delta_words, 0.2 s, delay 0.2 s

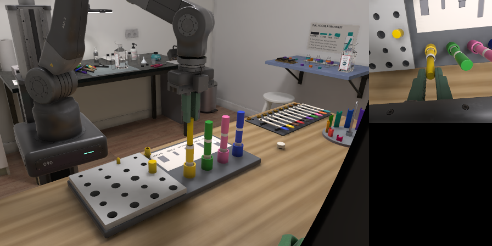R 19 269 688, 0 100 0, 79 0 62, 14. Camera 464, 0 39 92, 100 -1 0

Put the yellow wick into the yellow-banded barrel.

R down 40 near 1 tipaway 0 close 2
